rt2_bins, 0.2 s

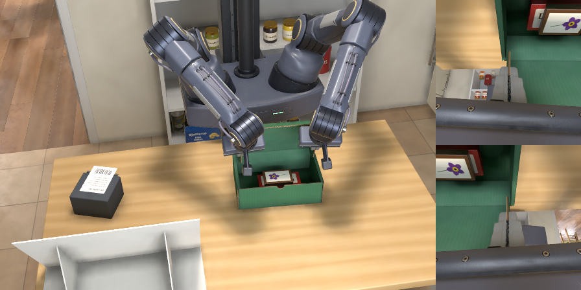R 412 -107 169, -59 3 -80, -1 -100 -3, 2. L 433 104 169, -59 8 -80, -18 -98 3, 2. Base. Camera 1670 -325 1218, -78 10 -62, 16 99 -5

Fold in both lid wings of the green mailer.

0 125 123 118 131 152 129 253 125 123 118 131 152 129 254 128 128 128
